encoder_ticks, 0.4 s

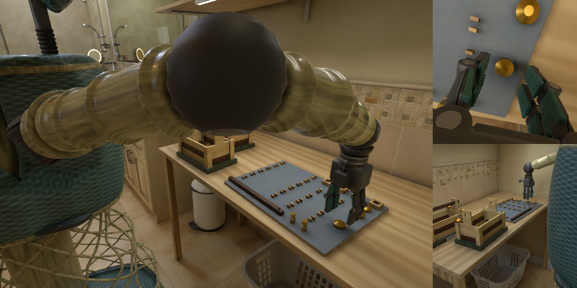R joints 121 54 43 95 -73 -68 14, 773 -429 69, 0 1 -100, 27 -96 -1, 52. Torso joints 574. Base. Camera 283 -859 491, 27 89 -36, 95 -30 -3
3421,2660,2543,3124,1220,1269,2212,52,574,0,0,2048

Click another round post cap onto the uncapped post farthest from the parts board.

3417,2660,2540,3125,1215,1277,2215,52,575,0,0,2048
